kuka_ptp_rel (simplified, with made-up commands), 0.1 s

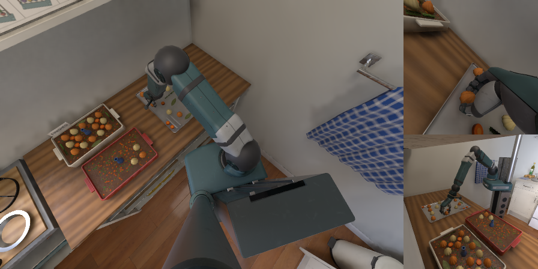R joints -32 55 95 -7 1, 583 346 20, 0 2 -100, 86 51 1, 30, tips 15 24 125, 21 70 125, 4 69 125. Torso joints 644. Base. Camera -6 159 790, 35 -9 -93, -25 -97 0

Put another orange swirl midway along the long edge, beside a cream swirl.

PTP_REL {A1 0.00, A2 -1.09, A3 0.34, A4 0.76, A5 0.00}
GRIP(14.5)
